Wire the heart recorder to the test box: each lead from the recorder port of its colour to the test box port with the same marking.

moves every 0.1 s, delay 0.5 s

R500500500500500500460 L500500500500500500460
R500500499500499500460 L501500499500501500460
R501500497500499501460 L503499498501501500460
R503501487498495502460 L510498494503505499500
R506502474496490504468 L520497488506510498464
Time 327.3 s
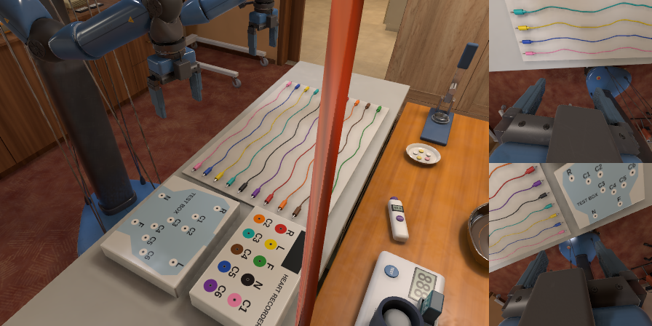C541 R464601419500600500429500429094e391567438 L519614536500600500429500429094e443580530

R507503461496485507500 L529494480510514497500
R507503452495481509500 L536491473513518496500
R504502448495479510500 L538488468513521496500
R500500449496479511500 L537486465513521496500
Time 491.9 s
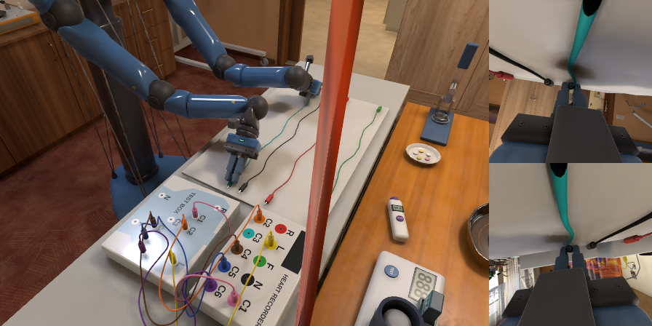C541 R492661416468557425592499460012e435629484 L576661547549557565420500560012e482639555

R506470510499502496500 L497472485497500499500
R507472508499505491500 L500476480493500499500
R508479505500508485500 L508486474489501499500
R508486502500510479500 L514496469485502499500
R508489500500512477500 L516499466482501499500
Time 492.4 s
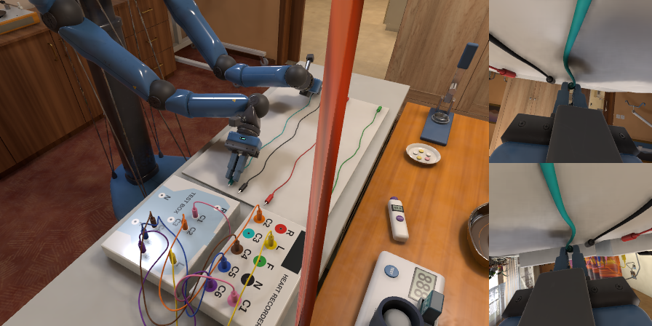C541 R494656418468558425592499461012e436628485 L575656545549558565420500560012e483637553

R507489500501513476500 L515498464481501499500
R507488501501514476500 L513497464480500499500
R507489501501514476500 L511496463480499499500
R508488501502514476500 L510494463480499500500
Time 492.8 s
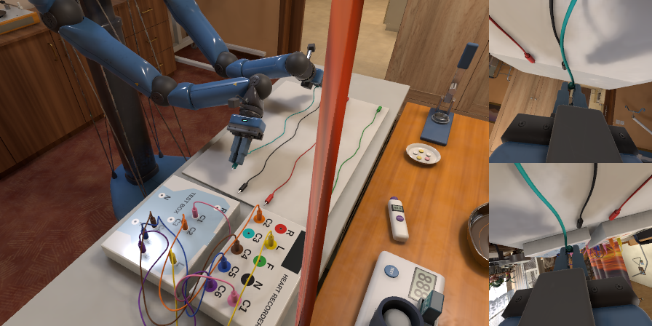C541 R498645421474564428584479451012e438625485 L578648533551566555421511560012e487631548

R508487501503514476500 L508492462480499501500
R508485502503514477500 L507489462479498502500
R508484502504515477500 L505487462479497503500
R508484502504515477500 L503485462479496504500
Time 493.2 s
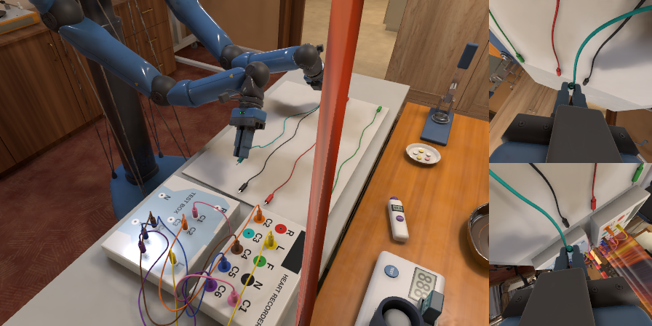C541 R501641421483571432563455437012e438624483 L583648519552577536421527555012e492622544

R507483503505515477500 L501483462479496504500
R507482503506515477500 L500479462478496505500
R507482504506514478500 L499477462478495506500
R506481504507514478500 L498474463479494507500
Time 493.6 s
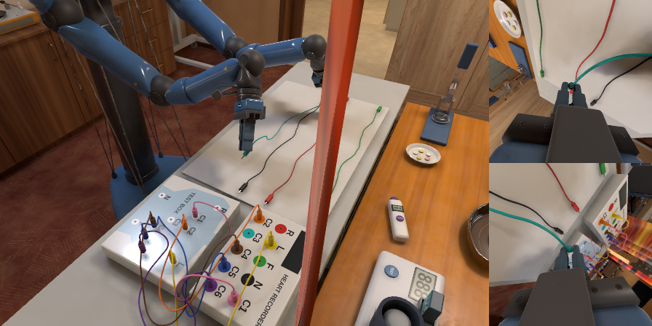C541 R504635422496578438529441424012e438623481 L587644502549586513419540542012e497613541

R506480504508515478500 L496472464479494508500
R506479505508515478500 L494469464478494509500
R505478505509515479500 L493467465478494509500
R505477506510514479500 L492463467479494510500
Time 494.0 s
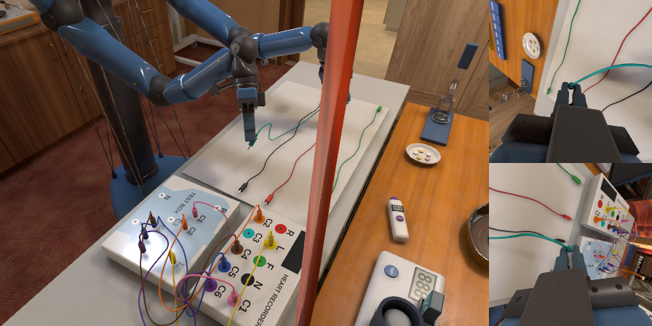C541 R508627423513582444485446417012e438623479 L587635483542590484412544519012e501602539

R504477506510514479500 L492462469480494512500
R503479505510513481500 L492464473481494512500
R502482505509510485500 L493469478484495510500
R501489503505506491500 L495480487490497506500
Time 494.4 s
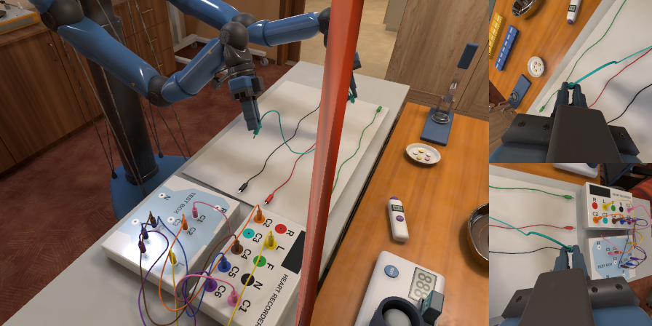C541 R511619425526582449455464419012e438622477 L585623469534586462407536500012e503591538

R501495502502503496500 L498490494496499503500
R501498501501501498500 L499497498
L500498500499500500500
R499500500
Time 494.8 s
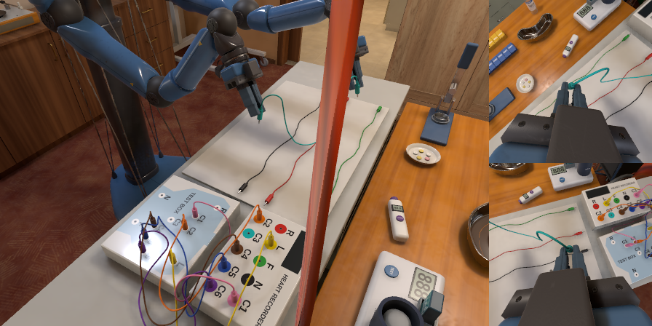C541 R512609427541579455432493427012e438621475 L582608456524577441403517483012e505581537

hold
hold
hold
L499500500
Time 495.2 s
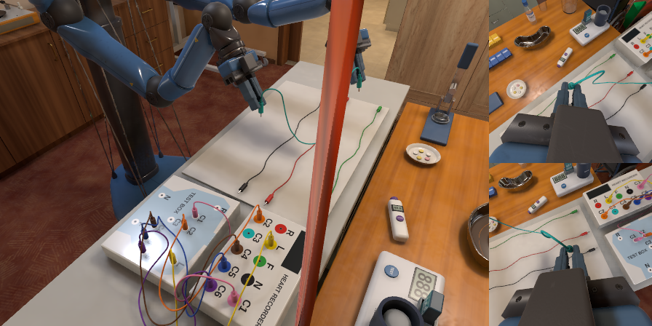C541 R513607428544578456429500430012e438621475 L581603453522574436403512480012e505579537

hold
hold
L499499501
hold
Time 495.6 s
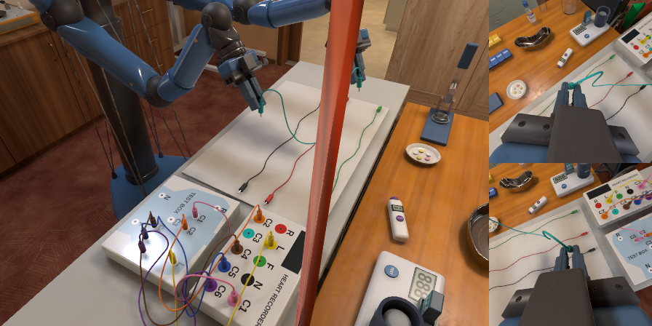C541 R512607428544578456429500430012e438621475 L581603453522573436403512480012e505579537

hold
B501500497
B504499487
B508498473
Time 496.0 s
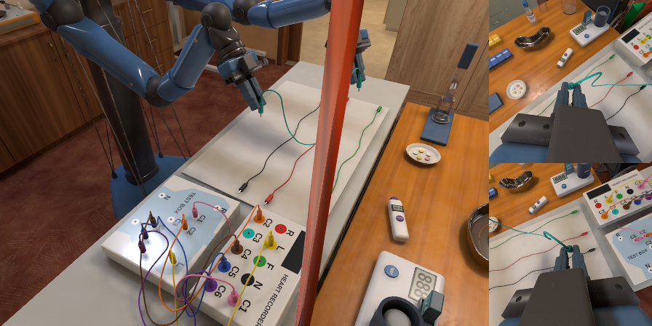C541 R513607428544578456429500430012e438621475 L581603453522573436403512480012e505580537

B512497460
B515496449
B518495440
B519495433
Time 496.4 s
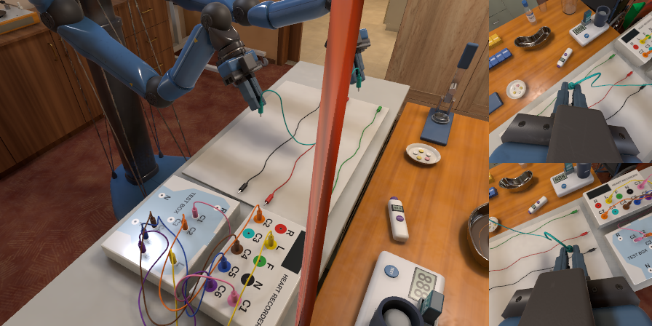C541 R512607427544578455428500430012e437621473 L580603452522573436403512481012e505580535

L499499500 B520495428
B520495427
B520494428
B519495432
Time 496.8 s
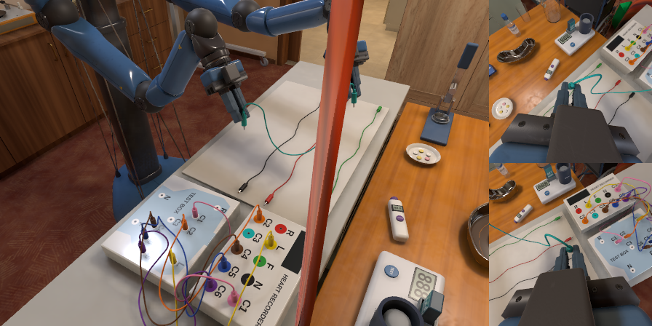C541 R496607406537578450420500440012e427621461 L567604422513573433401512494012e504580512

B517496439
B515496449
B512497460
B508498472
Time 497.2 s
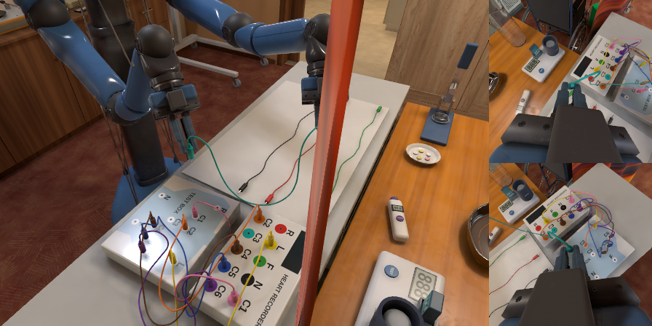C541 R461607375524578442408500462012e410621446 L534604372496574432402512518012e496580478

B503499486
hold
hold
hold
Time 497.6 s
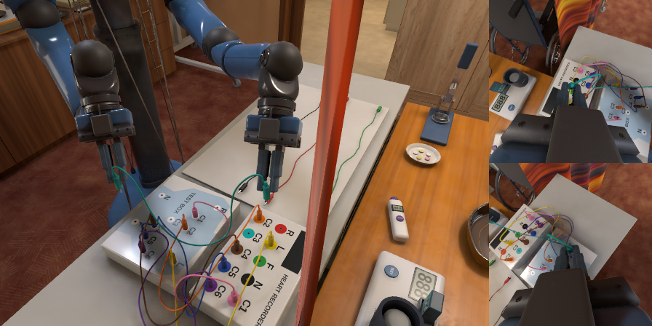C541 R434607359514578439403500477012e395621438 L505604345485574434407512534012e485580456

hold
hold
hold
hold
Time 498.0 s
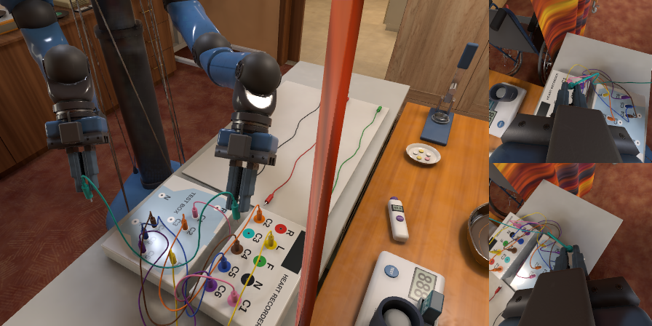C541 R430607357513578439402500480012e393621437 L501604341484574434408512536012e483580453

hold
hold
hold
R502502499 L499502501501500500500
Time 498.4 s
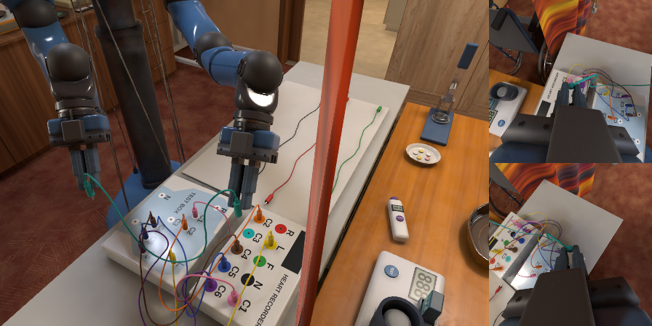C541 R430607357513578439402500480012e393621437 L501604342484574434408512536012e483580453

R505506499501500500500 L497507503502501501500
R514517497502500500500 L491519508505502502500
R524527496503500501500 L488530514508503503500
R530533501503500501500 L489535519509504503500
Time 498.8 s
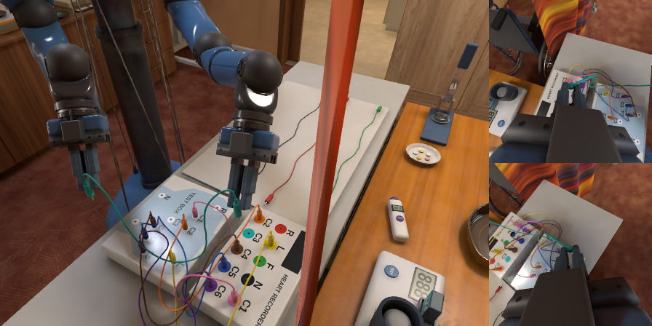C541 R430607357513578439402500480012e393621437 L501603342484573434407512536012e483580453

R532532509503500500500 L493534522508504503500
R530524521 L502524524506503502500
R527514531 L511514526
R524510537 L515509529
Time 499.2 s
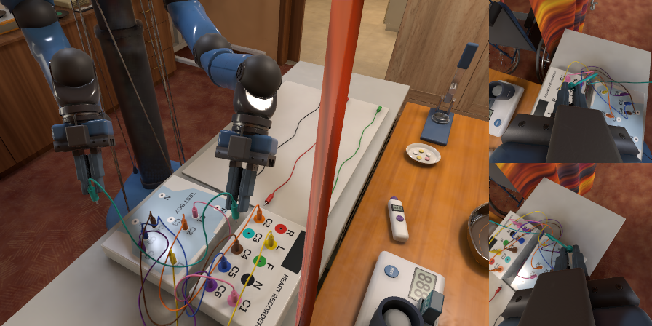C541 R436614356512580441402500480012e395621438 L498611345480578440408507539012e483585453

R521509537 L515510529
R516513530 L512513524
R511517521 L507517517
R506519511 L503520509
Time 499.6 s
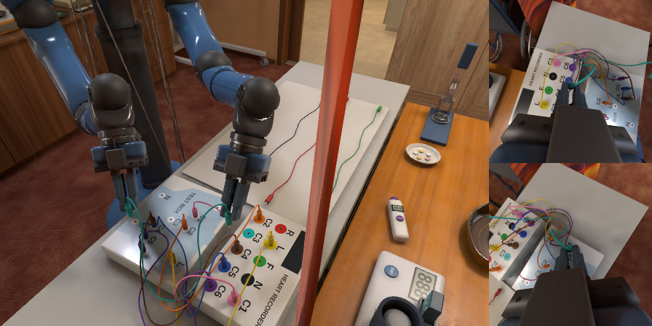C541 R448625362512582444402500480012e399625445 L497622354475582448410500543012e484598457

R501519504 L501519503
R500512501 L500512500
R500506501 L500506500
hold
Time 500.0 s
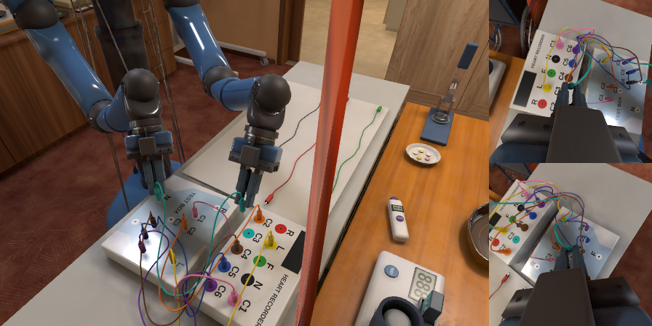C541 R457631377512582443402500480012e402630454 L503629366475582448410500543012e486611463

hold
hold
hold
hold
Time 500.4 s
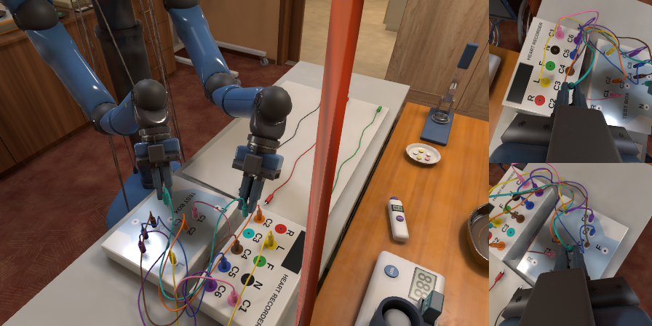C541 R457637378512582444402500480012e400633456 L504634366475582448410500543012e486614465

R499502500 L499502501
R499505501500500501500 L499505501
R499511502 L499511502
R499515502 L498515502501500501500
R499517501501500500500 L499517501
R500515500 L500516500
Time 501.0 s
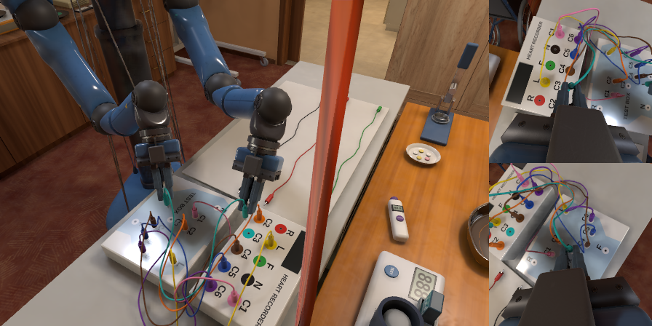C541 R457638378512582444402500480012e400633456 L504635367475582448410500543012e486614465

R500510500 L501512500
R500505501 L502508499
R500502501 L504504498
R500503500 L506501498
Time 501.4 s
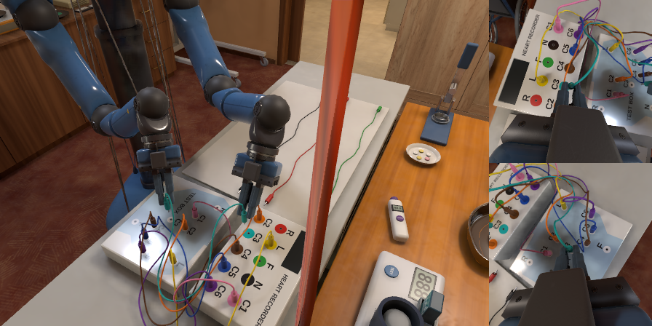C541 R457644379511582444402500480012e399635457 L503642367475582449410499544012e485617466

R500505500 L504502498
R500507500 L501505499
R500507500 L500507500
R500507500 L500507500
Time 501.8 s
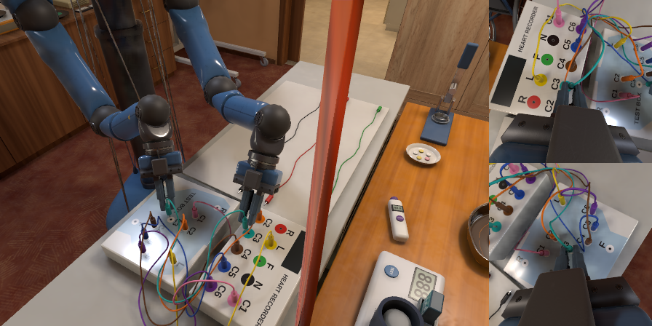C541 R457647379511582444402500480012e398637458 L505645366475582449410499543012e486617466

R499507501 L500506500
R499506501 L500507500500500500500
hold
hold
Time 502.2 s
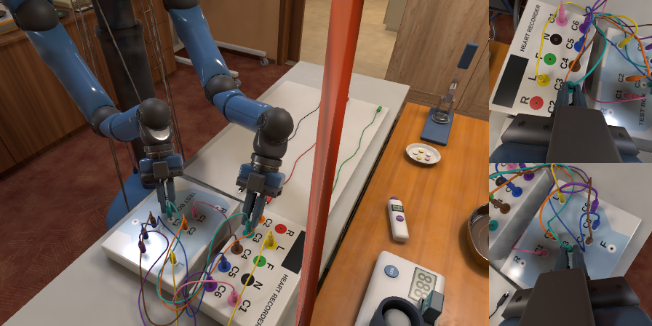C541 R457649379512582444402500480012e397637459 L505647366475582449410499543012e486616466

hold
R499508501 L500508500
R499512501 L500512500
R499515501 L500516500
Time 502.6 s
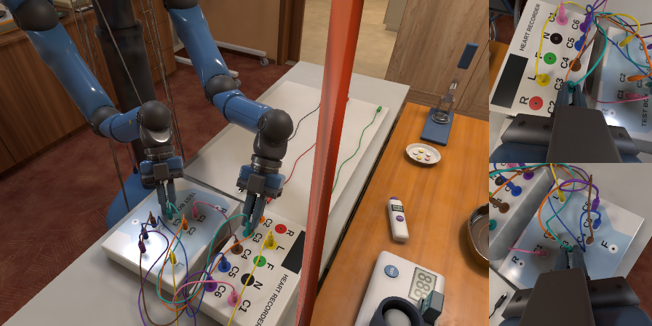C541 R457650379512581443402500480012e397638459 L505648366475582448410500543012e486617467

R499518500 L500520500
R499519500 L500522500
R500520500 L500523500
hold
L499519500
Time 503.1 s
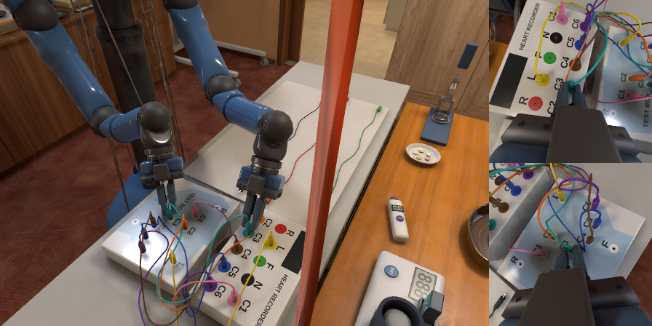C541 R457651379512581442402501480012e396639460 L505648366475581447410501543012e486617467

R499514500 L499515499
R499509500 L499510499
R500505500 L499506500
R500501500 L499502500
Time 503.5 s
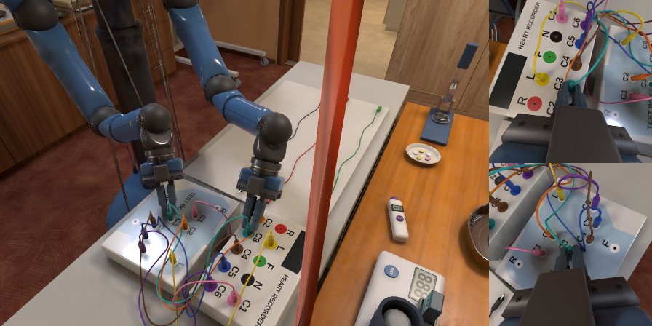C541 R457652379513580441402501480012e396639460 L506650366475580446410501543012e486618467

R500499500 L499500500
R499498501 L499498500
R499497501
hold
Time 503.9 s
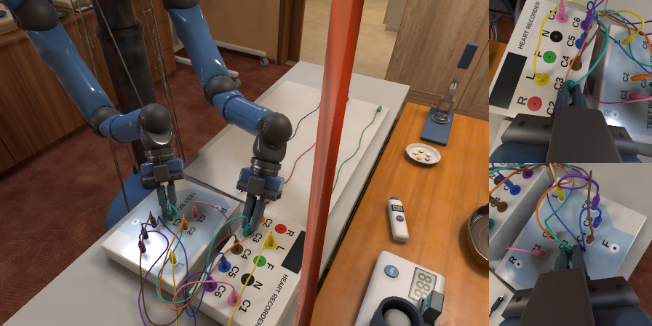C541 R457652379512581443402500480012e396639460 L506650366475581447410500543012e486618467

hold
hold
R499499501
hold
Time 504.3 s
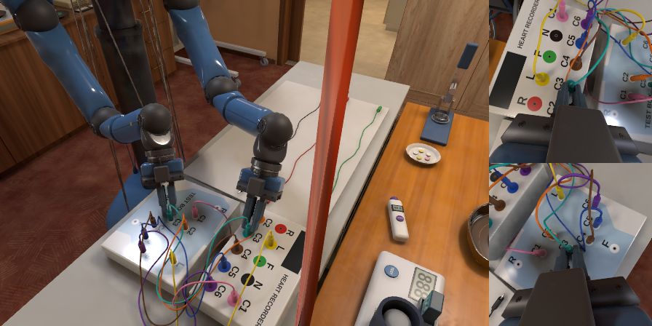C541 R457652379511582444402500480012e397638459 L506649366475582449410499543012e486617467

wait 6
R499499501500500500510 L499498500499500500510
hold
hold
hold
hold
R500499500 L500500501
R500497501 L501499501
R500489504 L502492504
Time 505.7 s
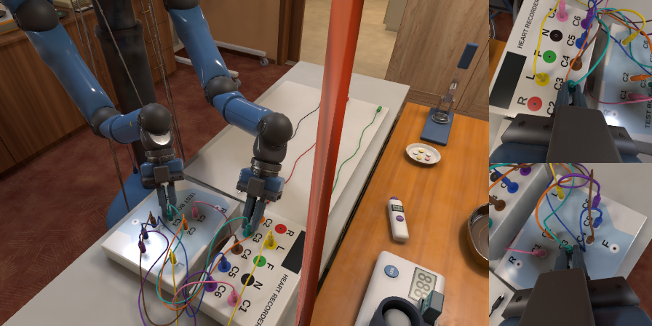C541 R457652379511582444402500480021e396638459 L505649366475582448410500543019e486617467

R499481508 L503482508
R498474511499499501500 L504474510500501500500
R497469511499497502521 L505469511500502499521
R498470507498493505500 L503470507500503496500
